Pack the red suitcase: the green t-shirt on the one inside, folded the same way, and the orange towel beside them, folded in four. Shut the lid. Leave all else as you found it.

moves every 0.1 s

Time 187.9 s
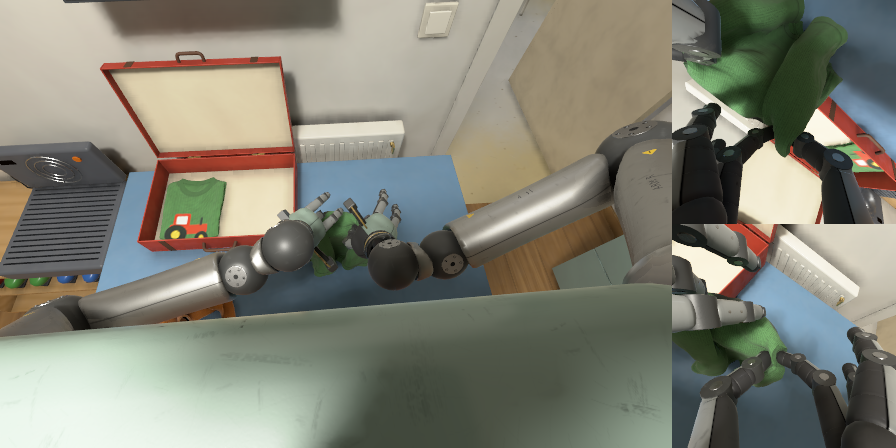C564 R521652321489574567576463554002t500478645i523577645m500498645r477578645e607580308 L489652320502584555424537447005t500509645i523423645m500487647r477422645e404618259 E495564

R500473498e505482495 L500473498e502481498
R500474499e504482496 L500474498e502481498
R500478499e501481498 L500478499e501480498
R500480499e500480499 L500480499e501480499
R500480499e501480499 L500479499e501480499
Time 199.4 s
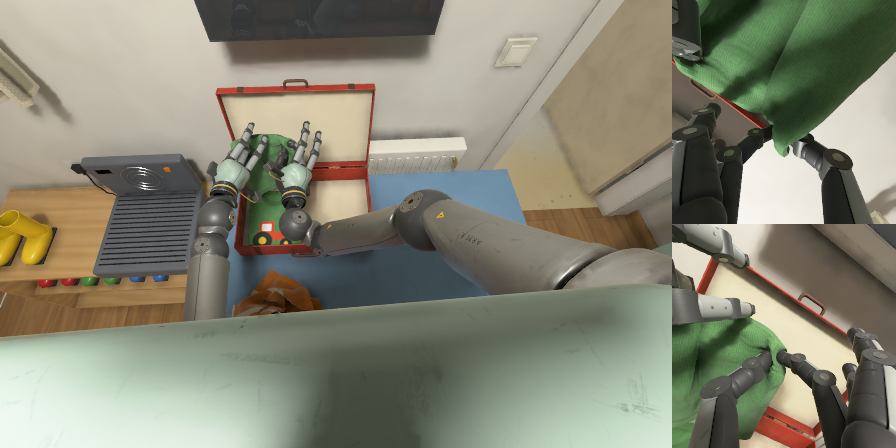C564 R475655380487501599579440510002t500478644i523577645m500498645r477578645e542606300 L440655378500517599420560490005t500509645i523423645m500486647r477422645e453633232 E495564

hold
hold
hold
hold
hold
hold
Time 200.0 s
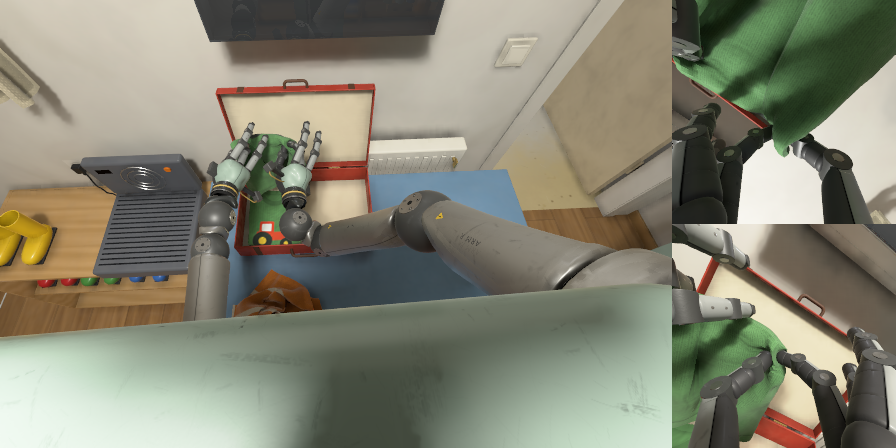C564 R475655379487501599579440510002t500478644i523577645m500498645r477578645e542606299 L440655378500517599420560490005t500509645i523423645m500486647r477422645e452633232 E495564

R501498498
hold
hold
hold
R501499499
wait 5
R500499501e499503496 L499498500
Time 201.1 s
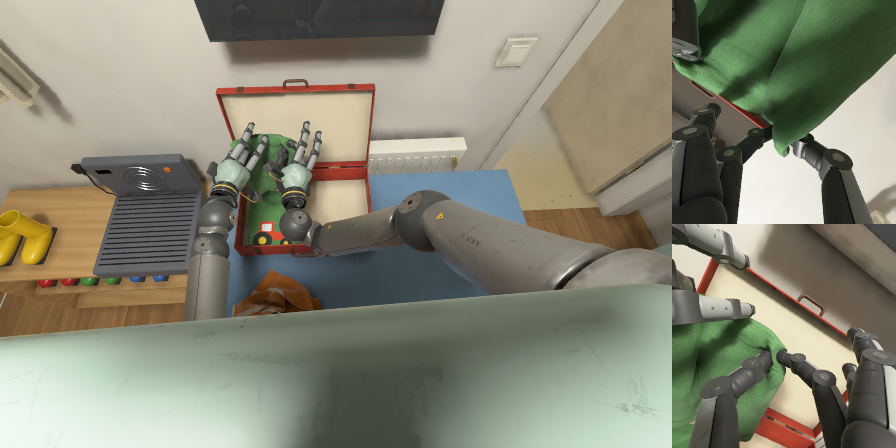C564 R475655379487501599579440510002t500478644i523577645m500498645r477578645e542606299 L440655378500517599420560490005t500509645i523423645m500486647r477422645e452633232 E495564

R498499502e497505494 L497498502
R497499503e497504495 L496499503
R496498504e496504495 L496500504
R497498504e495502496 L497499504
R497499502e495500498 L497498503
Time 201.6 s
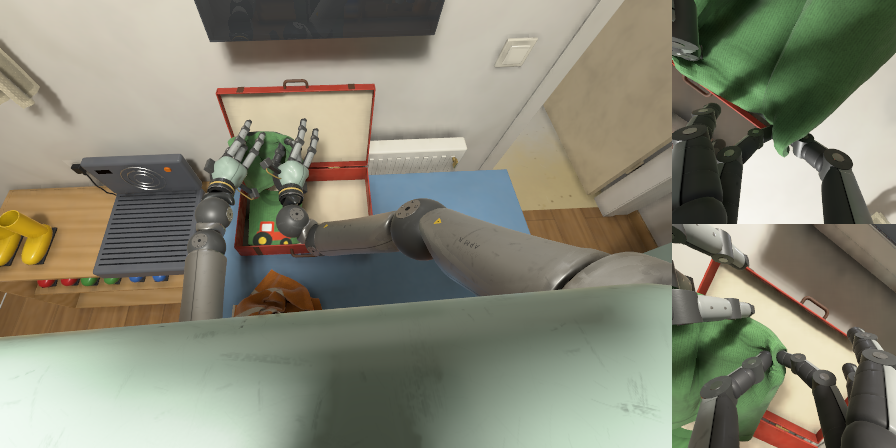C564 R473655382488501599579440510002t500478644i523577645m500498645r477578645e540608296 L438655381500517599420560490005t500509645i523423645m500486647r477422645e451633234 E495564

hold
hold
hold
hold
hold
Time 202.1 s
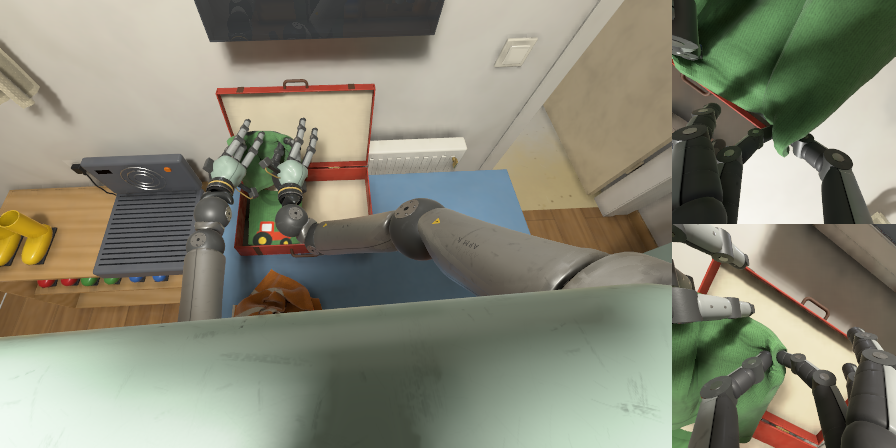C564 R472655382487501599579440510002t500478644i523577645m500498645r477578645e540608297 L438655381500517599420560490005t500509645i523423645m500486647r477422645e450633235 E495564

hold
R501502499e499503499 L501502499e501503503
R501508499e499510499 L501509499e501510503
R501516499e498518499 L501516499e500517503
R501523499e497522497 L501522499e500521503
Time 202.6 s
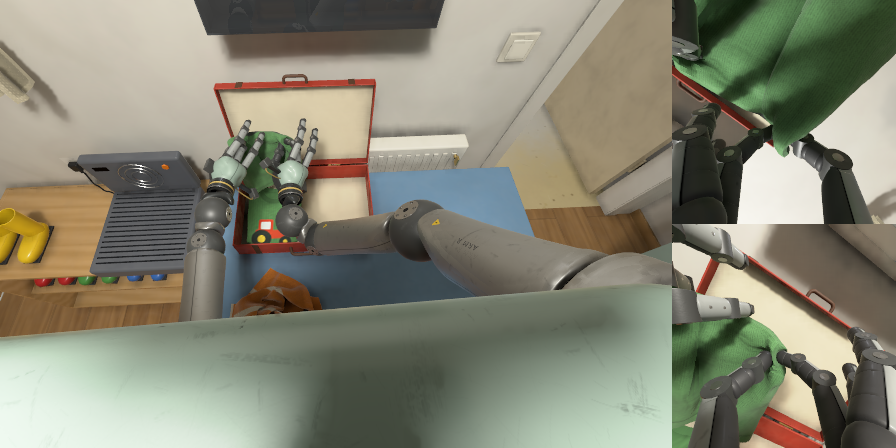C564 R473656382488501599579440510002t500478644i523577645m500498645r477578645e539608296 L438655381500517599420560490005t500509645i523423645m500486647r477422645e451633235 E495564

R500525499e496524495 L501525499e499521503
R500521499e498522498 L500521499e499521502
R501519499e499521500 L500519499e499521502
R502519499e500521500 L501519499e500521502
R502519499e500521500 L501519499e500521502
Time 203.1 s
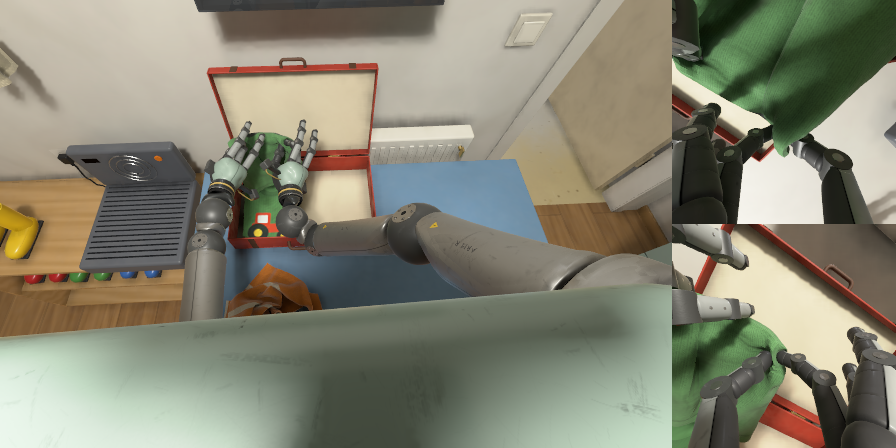C564 R472657382487501599579440510002t500478644i523577645m500498645r477578645e539608295 L438656381500517599420560490005t500509645i523423645m500486647r477422645e451632235 E495564

R501514499e502518504 L501514499e500520502
R501507499e502511505 L501507499e500515501
Le500506502
hold
hold
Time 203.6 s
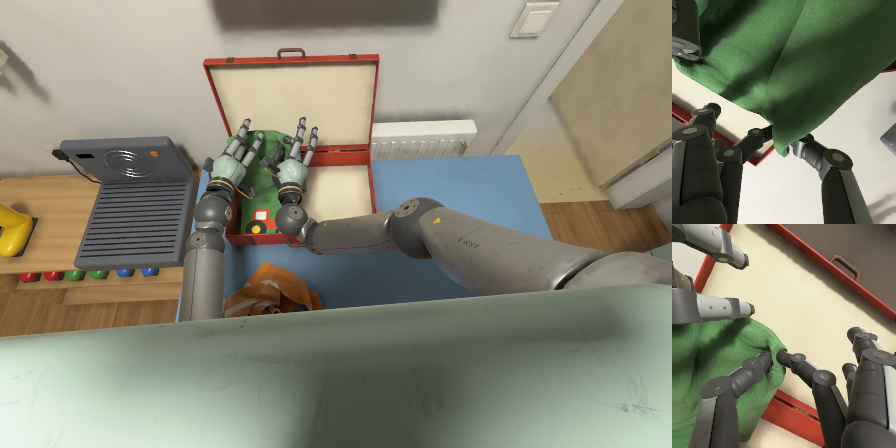C564 R473655382487501599579440510002t500478644i523577645m500498645r477578645e540608297 L438654381500517599420560490005t500509645i523423645m500486647r477422645e451633235 E495564

hold
hold
hold
hold
hold
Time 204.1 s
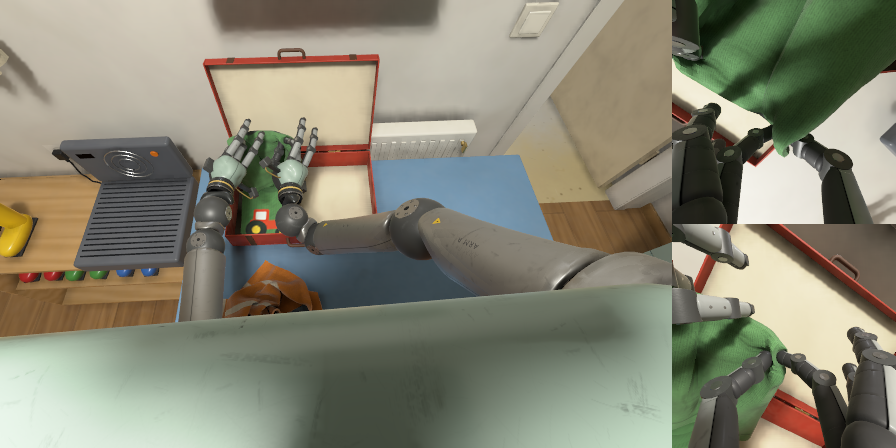C564 R473655382487501599579440510002t500478644i523577645m500498645r477578645e540608297 L438655381500517599420560490005t500509645i523423645m500486647r477422645e451633235 E495564

hold
hold
hold
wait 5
R501500496 L501500497
R500501493499500500500 L500501494499500500500
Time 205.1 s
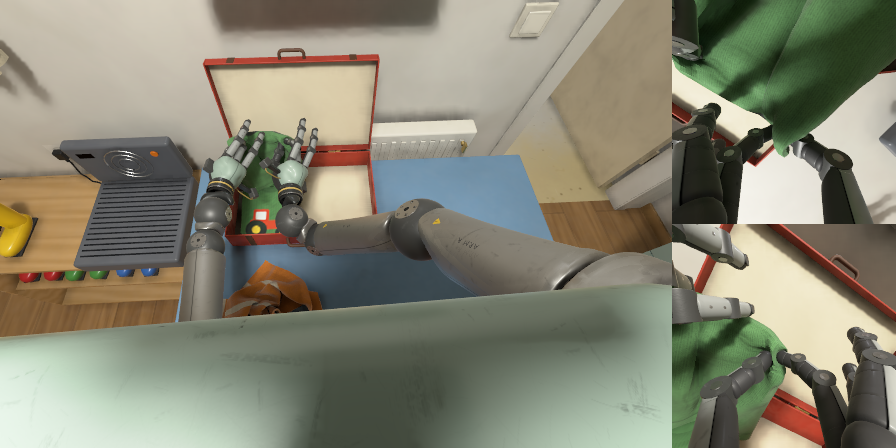C564 R472656381487501599579440511002t500478644i523577645m500498645r477578645e540608296 L438655380500517598420560489005t500509645i523423645m500486647r477422645e451633234 E495564

R500501492498500500500 L500501492498501499500
R501501492498501500500 L500501491497501499500
R501502491497501500500 L501503491497500500500
R501503490497500500500 L501504491497500500500
R501503490497500500500 L501503490498500500500
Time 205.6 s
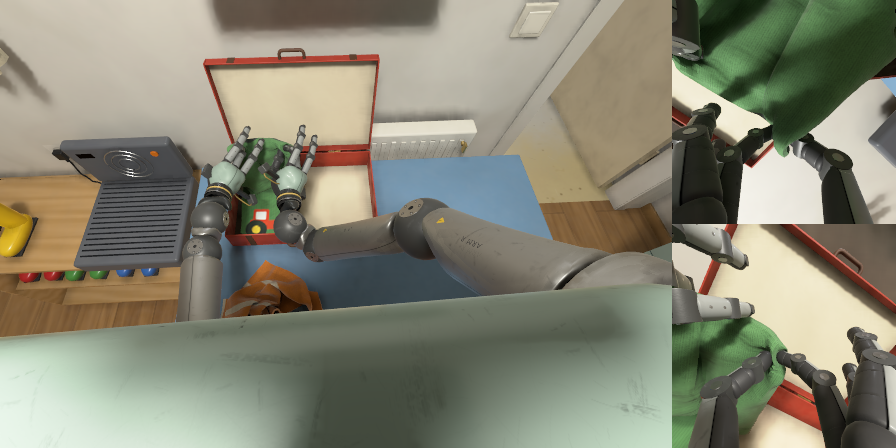C564 R472657377488506599579440513002t500478644i523577645m500498645r477578645e542608297 L437657376501523597421560487005t500509645i523423645m500486647r477422645e451633231 E495564

R500504489497500500500 L500504489497500500500
R500505489496500500500 L501506488495500500500
R500505488494500500500 L500505488494500500500
R501506487493500499500 L501506488493500499500
R501507487492500499500e509497506 L501507487492500499500
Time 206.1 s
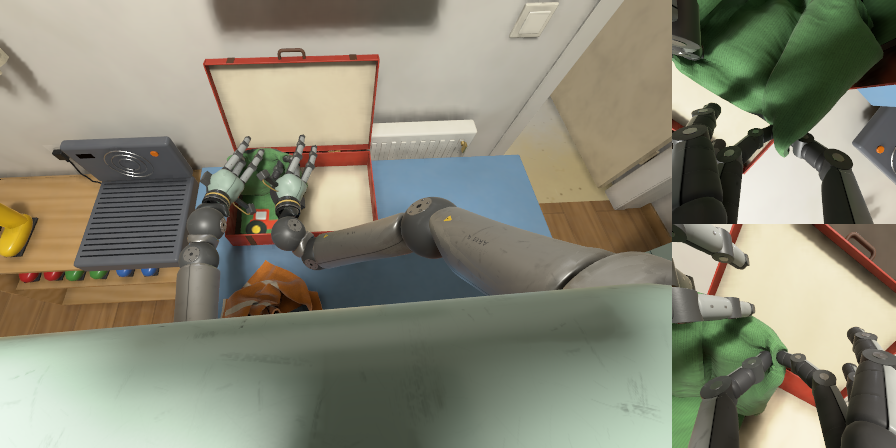C564 R472661371488517598579441520002t500478644i523577645m500498645r477578645e545609298 L437661370501533594421559480005t500509645i523423645m500486647r477422645e451633226 E495564

R501508487491500500500 L501508487491500499500
R501508487491500500500 L500508487491500500500
R501510486490500499500 L500509486490500500500
R501511486489500499500 L501510486489500499500
R501511486488500499500 L501510487488500499500e502500501
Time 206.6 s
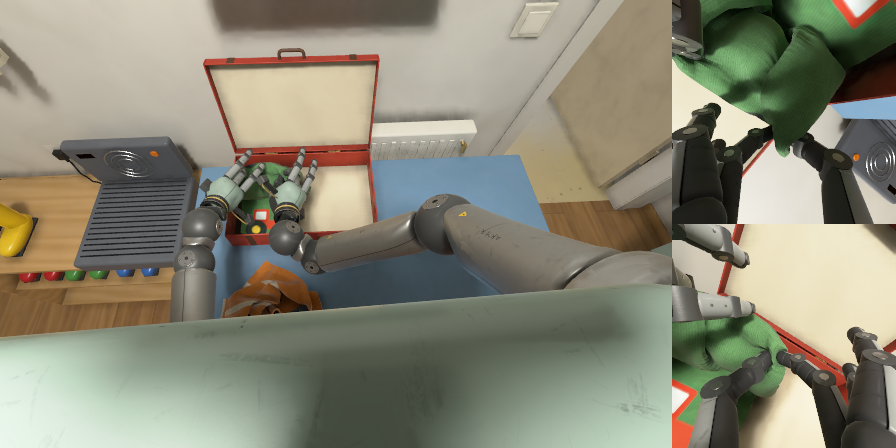C564 R472667364488535593578445530002t500478644i523577645m500498645r477578645e550609299 L437667363502550586422555469005t500509645i523423645m500487647r477422645e451633223 E495564

R501511487487500499500 L500510488487500500500
R501511488487500500500 L501511488487500500500
R501511488487500500500 L501511488487500499500
R500510489487500499500 L500510489487500499500
R500511489487500499500 L500510490488500499500
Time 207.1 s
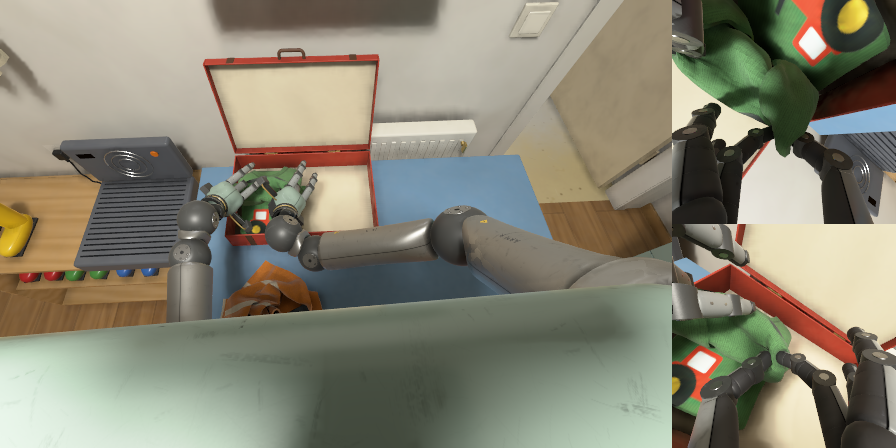C564 R472673358489555583577452542002t500478644i523577645m500497645r477578645e558613296 L437673357502568573423548458005t500509645i523423645m500487647r477422645e450633225 E495564

R501510490488500500500 L501511491488500499500
R501510491489500500500 L501510492488500500500
R501509493489500500500 L501509493489500500500
R501509493490499500500e503509488 L500509493490500499500
R501508493491499499500e501507489 L500508494490500499500
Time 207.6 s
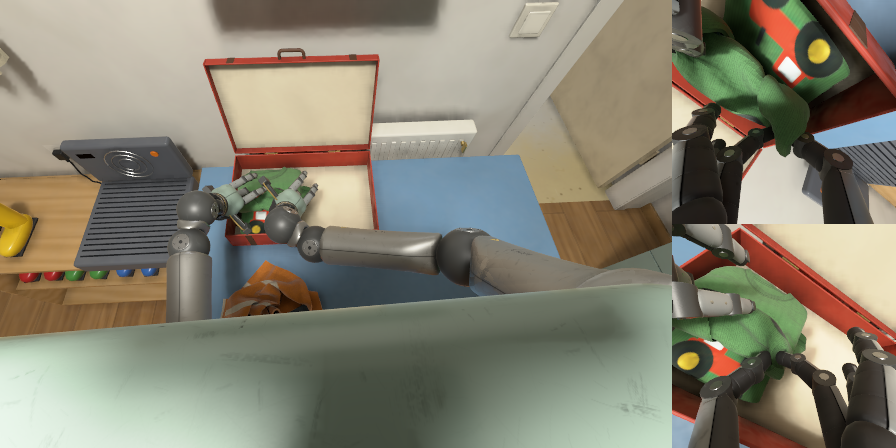C564 R472680354490572569577462552002t500478644i523577645m500497645r477578645e561618289 L437680353503582556423538448005t500510645i523423645m500487647r477422645e450633230 E495564

R501508494491500499500e497508488 L501507495491500500500
R500507495491500500500e495508488 L501507495492500500500
R500506495493500500500e496507490 L500506495493500499500
R501503496496500500500 L501503497495500499500
L501500499498500500500
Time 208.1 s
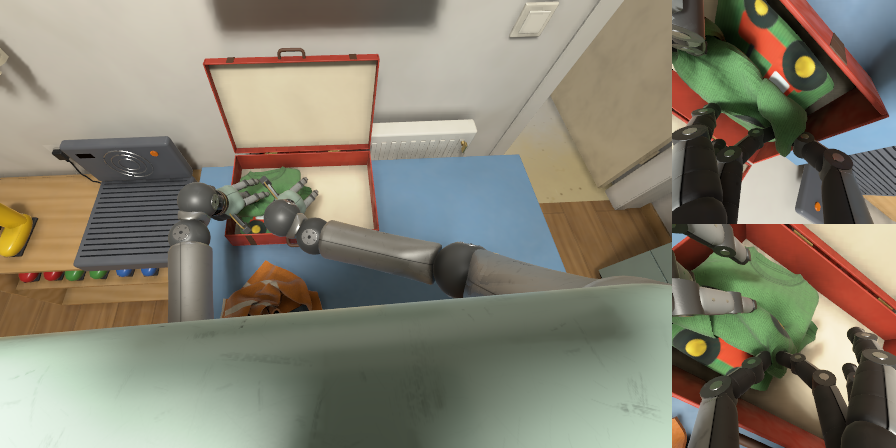C564 R472683352490580560577468556002t500478645i523577645m500497645r477578645e560622284 L437683351504589546424533444005t500510645i523423645m500487647r477422645e450633235 E495564

hold
hold
R501500497498500500500 L501499495499500500500
R501501494497500500500 L501500493498500500500
R502501491496500500500 L502500491497500500500
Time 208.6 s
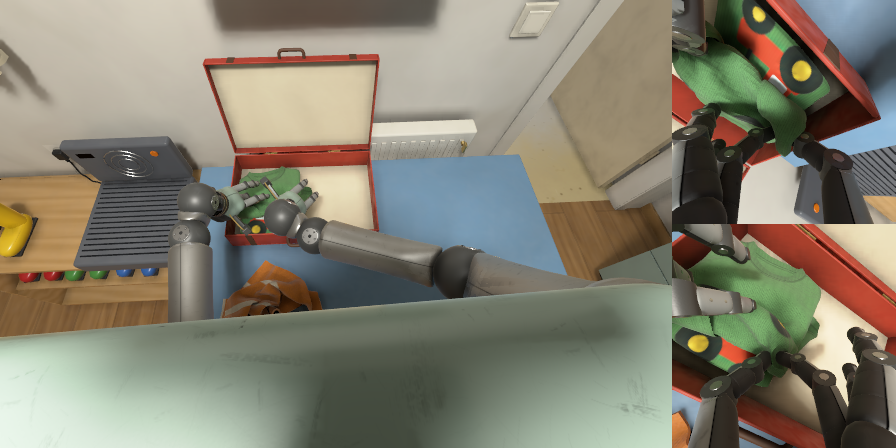C564 R472683350490581557577469557002t500478645i523577645m500497645r477578645e560622282 L438683349504589544424532444005t500510645i523423645m500487647r477422645e450633235 E495564

R502501491496500500500 L503500491497500501500
R502502491495500500500 L503500491497500501500
R502502492494500499500 L502500491496499500500
R502502492494500499500 L503500491496499500500
R502502492495500500500 L503501493497500501500
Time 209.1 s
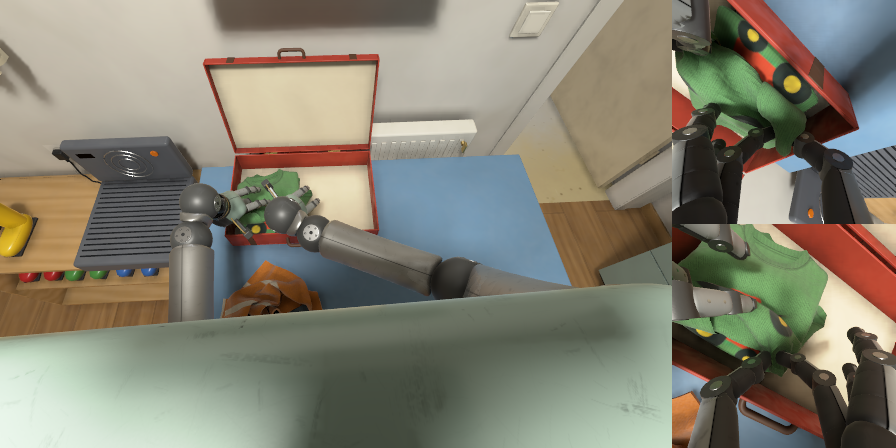C564 R473685346491587549576475560002t500478645i523577645m500497645r477578645e559625278 L439684345503592538424527441005t500510645i523423645m500487647r477422645e450633233 E495564

R502502493495500500500 L503501493497500501500
R501502494495500500500 L502501494497500501500
R501501496496500500500 L502500495497500501500
R502501496497500500500 L502500496
R501500497498500500500 L502500498499499500500
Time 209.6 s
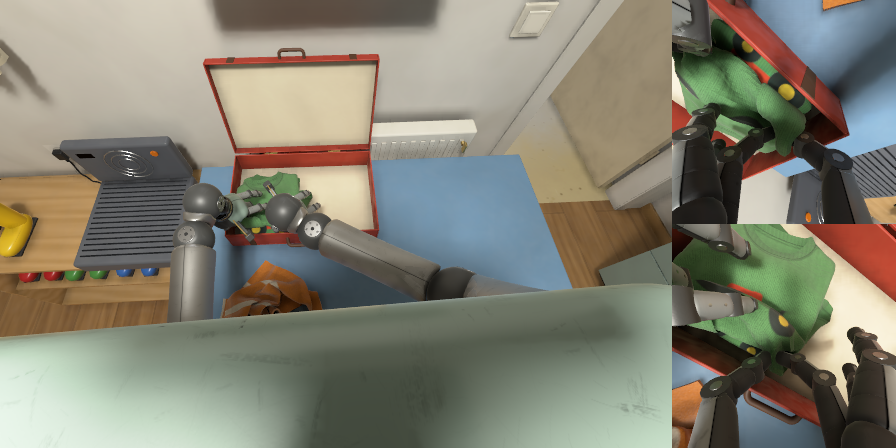C564 R474686343491590542576479561002t500478645i523577645m500497645r477578645e557626274 L440685342502594534424523440005t500510645i523423645m500487647r477422645e448633233 E495564

hold
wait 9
Rt500512496i500503499m500486492r500503499 Lt500495497i500497498m500510496r500497499
Rt500506498i500512494m500503498r500513493 Lt500504499i500487493m500501498r500487493
Rt500499500i500522486m500521502r500515491 Lt500512500i500486492m500492500r500485491
Rt500496501m500526502r500518489 Lt500514500i500482489m500490500r500482489
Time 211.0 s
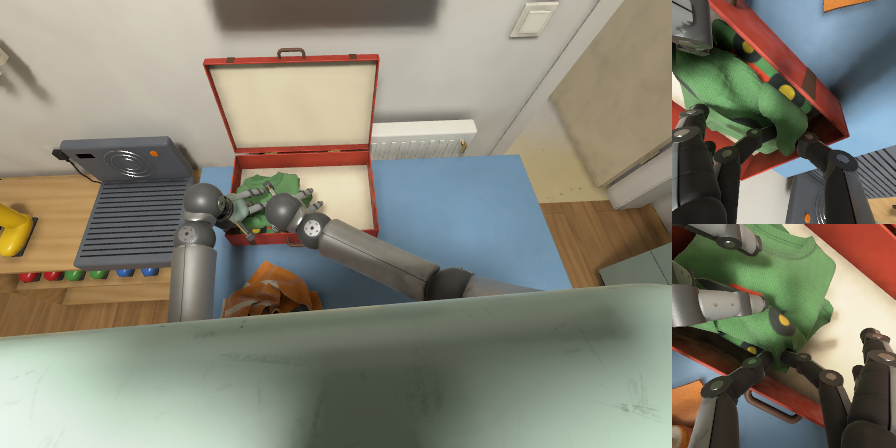C564 R474686343491591542576479561011t500479644i523592637m500507645r477590638e557626274 L440685342502594534424523439014t500516645i523411639m500484646r477410638e448633233 E495564

Ri500513491m500525502r500515489 Lt500513500i500485489m500490500r500485489
Ri500507494m500513501 Lt500507500m500495500
Rt500498500m500504500 Lt500503500
Rr500504496 Li500496496r500496496
Rr500504496 Li500496496r500496496
hold
hold
hold
Rr500504496 Lr500496496
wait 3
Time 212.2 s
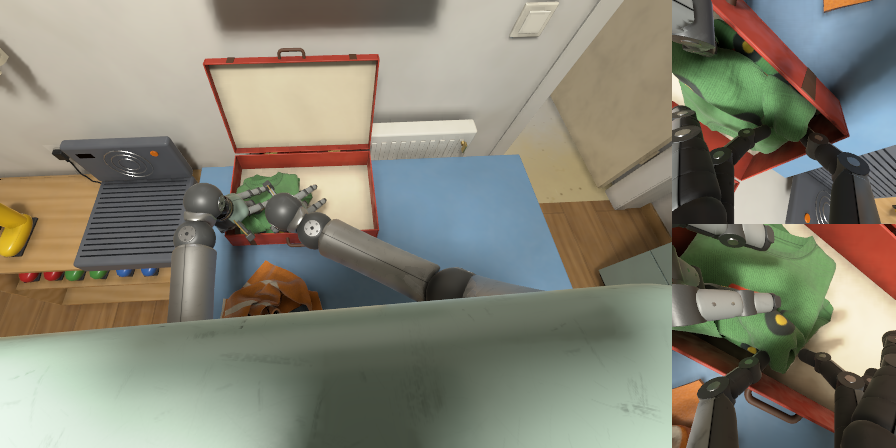C564 R474686343491591542576479561033t500474645i523602629m500524647r477598633e557626274 L440685342502594534424523439030t500525645i523401632m500477646r477402633e448633233 E495564

R501495500r500504496 L500496499r500494494
R501489500499500500500 L500492499
R501484499 L501488499499500500500r500496496
R502480498499500500500r500507494 L501486499r500496496
R504480499498500499500 L500485499499500500500
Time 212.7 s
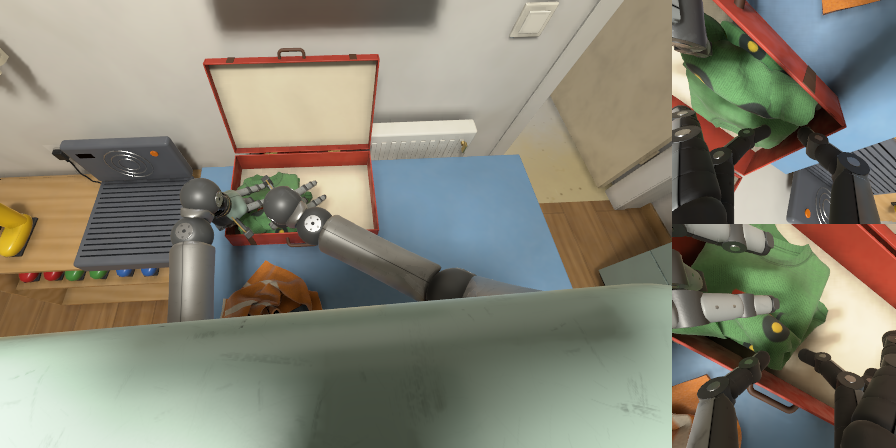C564 R474681343491591541576480562033t500474645i523602629m500524647r477598633e557626273 L440681342502594533424523439030t500525645i523401632m500477646r477401633e449633234 E495564

R504480499r500504496 L499484498498500500500r500496496
R505481498498499499500r500501499 L499483498
R508482497497496499500 L500483497498500500500
R511483496497494498500r500503497 L498484496498500500500
R514484495497494497500r500503497 L497484494498500500500r500496496
